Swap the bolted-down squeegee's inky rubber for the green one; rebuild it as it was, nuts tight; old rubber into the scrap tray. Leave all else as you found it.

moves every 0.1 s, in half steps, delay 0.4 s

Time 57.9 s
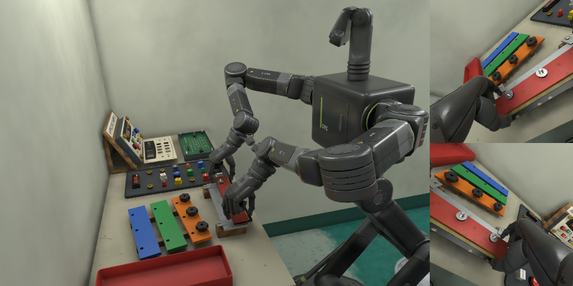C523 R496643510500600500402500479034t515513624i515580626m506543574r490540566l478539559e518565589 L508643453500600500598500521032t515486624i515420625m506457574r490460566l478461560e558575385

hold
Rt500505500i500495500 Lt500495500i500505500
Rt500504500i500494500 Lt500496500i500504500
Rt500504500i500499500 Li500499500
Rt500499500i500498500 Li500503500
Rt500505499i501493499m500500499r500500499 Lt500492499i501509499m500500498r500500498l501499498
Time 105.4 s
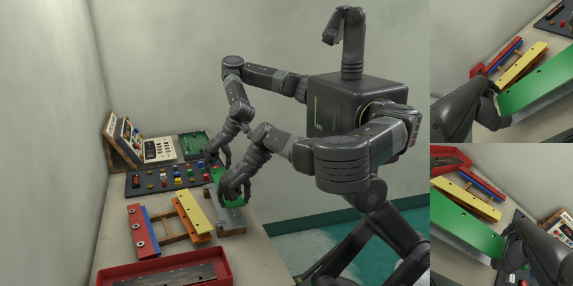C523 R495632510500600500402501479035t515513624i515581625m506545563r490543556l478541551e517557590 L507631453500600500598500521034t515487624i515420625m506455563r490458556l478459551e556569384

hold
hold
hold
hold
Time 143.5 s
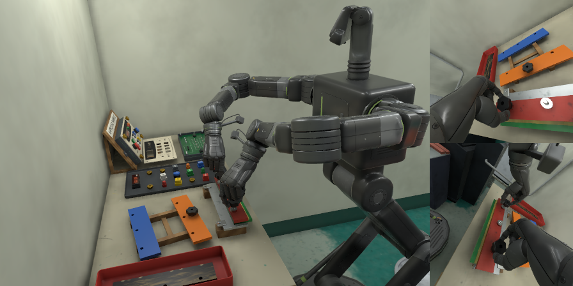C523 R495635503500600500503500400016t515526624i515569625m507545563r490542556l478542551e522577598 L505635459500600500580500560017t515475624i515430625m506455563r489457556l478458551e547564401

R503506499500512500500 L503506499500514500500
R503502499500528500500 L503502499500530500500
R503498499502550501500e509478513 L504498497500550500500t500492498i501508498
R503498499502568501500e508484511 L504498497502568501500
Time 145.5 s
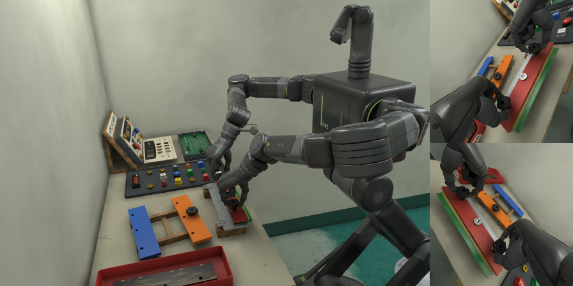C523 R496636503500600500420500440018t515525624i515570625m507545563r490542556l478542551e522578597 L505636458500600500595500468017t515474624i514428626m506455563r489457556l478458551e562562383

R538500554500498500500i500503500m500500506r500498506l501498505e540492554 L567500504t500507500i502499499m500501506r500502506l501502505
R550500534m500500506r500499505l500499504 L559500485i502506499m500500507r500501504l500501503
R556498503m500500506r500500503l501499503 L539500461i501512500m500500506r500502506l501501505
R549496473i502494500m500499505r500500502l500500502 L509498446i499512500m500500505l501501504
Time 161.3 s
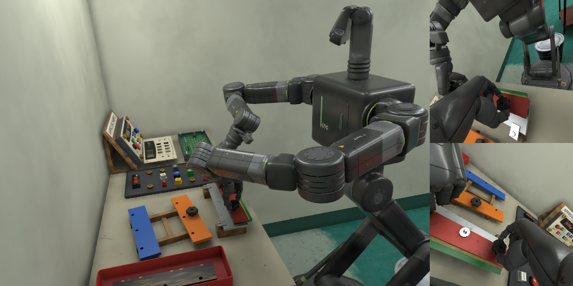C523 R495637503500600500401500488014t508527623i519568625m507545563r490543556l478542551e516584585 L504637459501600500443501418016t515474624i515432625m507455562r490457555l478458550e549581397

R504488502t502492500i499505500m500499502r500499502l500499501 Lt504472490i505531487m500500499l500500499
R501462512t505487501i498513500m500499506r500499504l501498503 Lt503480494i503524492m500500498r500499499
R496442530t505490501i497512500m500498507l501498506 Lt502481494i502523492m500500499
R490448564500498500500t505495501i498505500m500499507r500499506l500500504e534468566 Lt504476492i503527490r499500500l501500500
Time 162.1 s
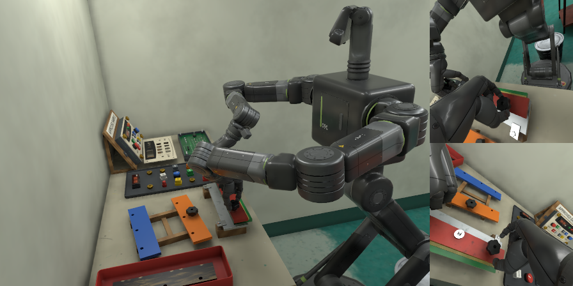C523 R495632506500600500400500491034t512514624i516582626m507543568r490541559l479540554e517582587 L504637459500600500443500418016t515475624i515432625m507455561r490456555l477458550e549581397

R499498515 Lt502477493i504524492
Lt502482495i503519494
Rl501499501 Ll501500500
Lt502477493i504524492
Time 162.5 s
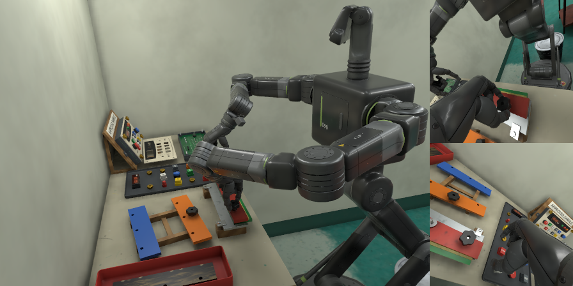C523 R491629523500600500401500489035t514513624i515581626m507543574r490540565l478540558e527578604 L504637459500600500443500418016t516475624i515432625m507455562r490456555l478458550e549581397

Lt503473491i505528489
R503496499 Lt503475492i505526490
Lt502482495i504520494
R504496497 Li503520494
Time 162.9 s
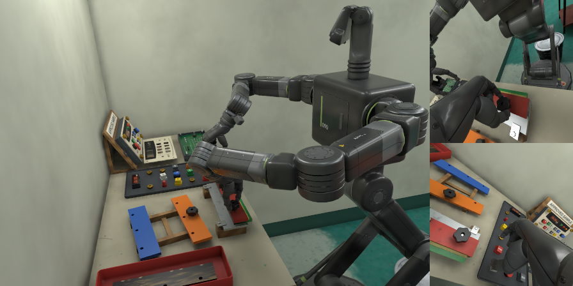C523 R491629525500600500401500489035t514513624i515581626m507544574r490540566l479539559e529578606 L504637459500600500443500418016t516475624i515432625m507455562r490456556l478458551e549581397

R504496497 Lt502477493i503524491
Lt503473491i504528489r500501500
Lt502481495i503520494
Lt502479494i501523492
Lt501490498i499512497
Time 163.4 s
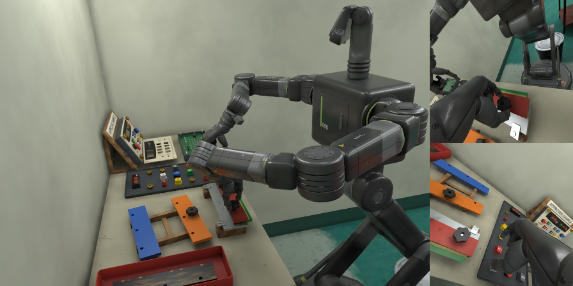C523 R491628525500600500401500489035t514513624i515581626m507544574r490540566l479539559e529578606 L504637459500600500443500418016t516475624i516432625m507455562r490456556l478458551e549581397

L504496497500498500500t501500500i501500500r500499500
L501496498500490500500t501501500i502499500
R503498499 L502496496500482500500t501501500i501499500
L504498497500454500500t501502500i501499500e527494464
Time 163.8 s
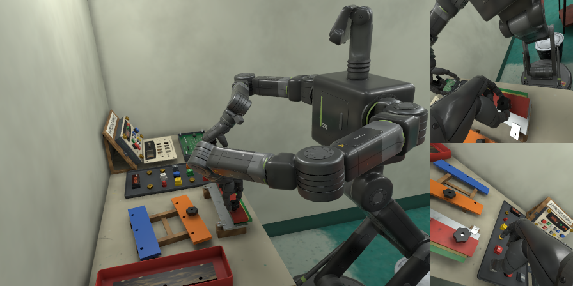C523 R491628525500600500401500489035t514513624i515581626m507544574r490540566l479539559e529578606 L504637459500600500443500418016t515475624i515432625m507455562r490457556l478458551e549581397

L504498497500416500500t500503500i500498500
L503498499500392500500t500506500i499495500m500501505r500502503l500501501e560478429
L503498499500390500500t500504500i498494499m500502507r500501503l501502505
L503498499502400501500i498496499m500501508r500501505l500502504e544450457
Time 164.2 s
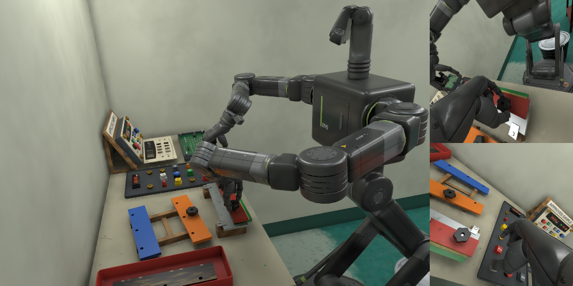C523 R491628525500600500401500489035t514513624i515581626m507544574r490540566l479539559e529578606 L504637459500600500450500413020t515477624i517429626m507455562r490456556l478458551e550581396

L503498499502412501500i499499500m500500506r500503505l501502506
L502498501500422500500i499501500m500500505r500503504
L502498501500430500500r500502503l501500504
L502498501500432500500r500500502l500500502e500446509
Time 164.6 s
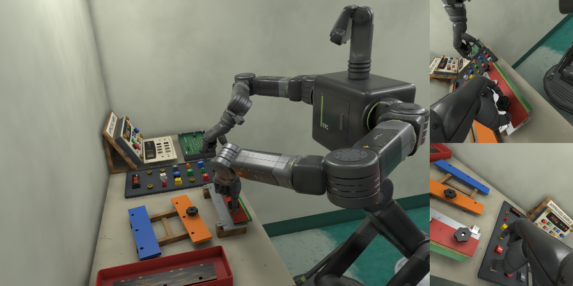C523 R491628525500600500401500489035t514513624i515581626m507544574r490540566l479539559e529578606 L504637459501600499515499401027t515482624i516424625m507456568r490457559l478460554e560577384

L504498500500434500500r500500502
L504496502500434500500
L502498501500432500500r500499501e490502506
L500498500500420500500
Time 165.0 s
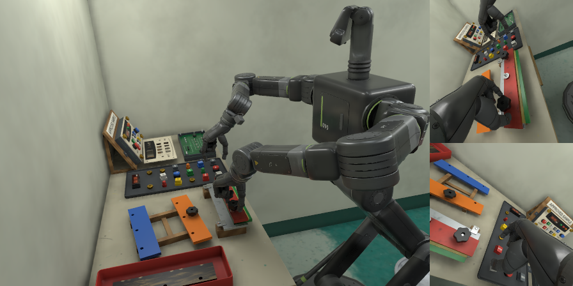C523 R491628525500600500401500489035t514513624i515581626m507544574r490540566l479539559e529578606 L504637459500600499562499421027t515482624i515424625m507456574r490460564l479461559e564567381

L501498498500406500500
L502496501500392500500e447514552
L500498500499382502500
L500498500499378502500e429508590
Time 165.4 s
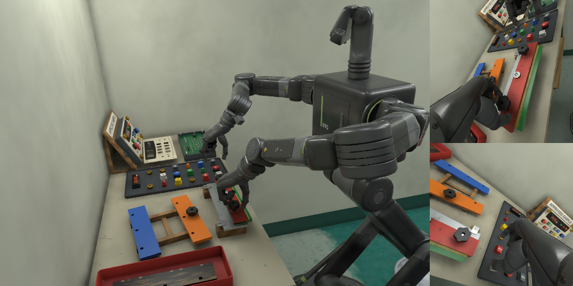C523 R491628525500600500401500489035t514513624i515581626m507544574r490540566l479539559e529578606 L505637459501600500590499456027t515482624i515424625m507456574r490460566l479461560e563563382

L502500501500376500500
L502498501498376499500e440520593
L504498500499376497500e449510593
L504498500496400498500e463498578
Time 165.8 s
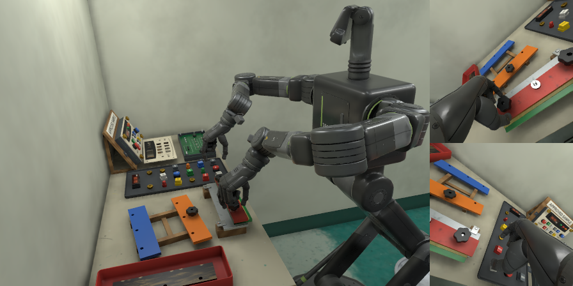C523 R491628525500600500401500489035t514513624i515581626m507544574r490540566l479539559e529578606 L504637459500600501597500526027t515482624i515424625m507456574r490459566l479461560e555565390

L505498498498444499500
hold
hold
hold
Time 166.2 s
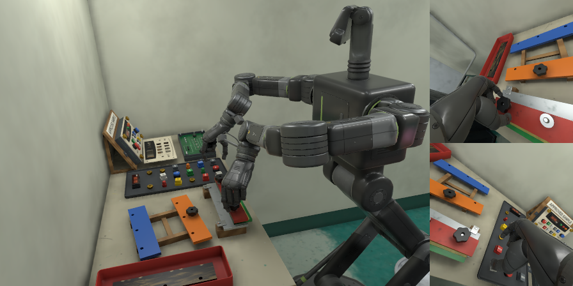C523 R491629525500600500401500489035t514513624i515581626m507544574r490540566l479539559e529578606 L504637459499600501541500591027t515482624i515424625m507456574r490459566l479461560e541568411

L500498500t500498500i500502500
L500498500500502500500t500495500i500504500
L502498501500504500500i500504500
L503498499t499496500i500504500
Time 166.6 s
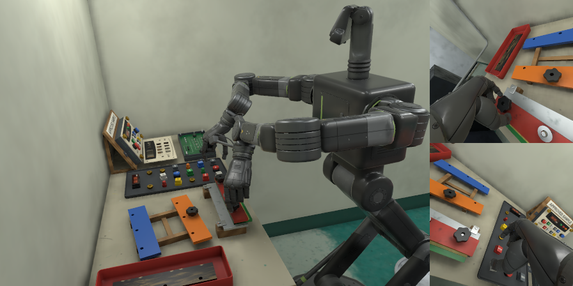C523 R491628525500600500401500489035t514513624i515581626m507544574r490540566l479539559e529578606 L505637459499600500534500594027t515482624i515424625m507456574r490459566l479461560e541568412

L503498499500504500500t500496500i500504500
L502498496500504500500i500504500
L503498499500506500500t500493499i501508499
L503498499500508500500t502476493i504523493m500500498r500500498l500499498
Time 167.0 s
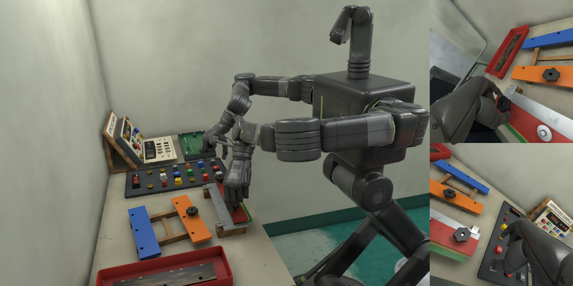C523 R491628525500600500401500489035t514513624i515581626m507544574r490540566l479539559e529578606 L504637459500600500536500593020t515478624i515428625m507456574r490459566l479461560e541568412

L503498499500516500500t504461484i506537484m500500497r500500497l501500497
L501498498500528500500t504459481i506540480m500500497l501500497
L501498498500552500500t504458481i506541480m500500497r500500497l501499497
L501498498502576501500t505459481m500500497r500500497l501500498e527478451
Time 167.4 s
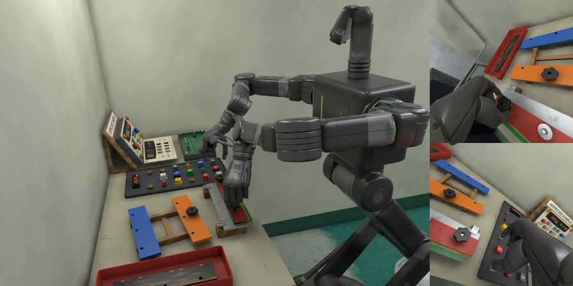C523 R491628525500600500401500489035t514513624i515581626m507544574r490540566l479539559e529578606 L504637459500600500538500592018t515476624i515430625m507456574r490459566l479461560e541568412

L501496498502590501500i506541480m500500497l500500498
L502496496502592501500m500500497r500500497l500500498
L501498498502592501500e546486434
L501496498502586501500m500500497r499499497l500499498
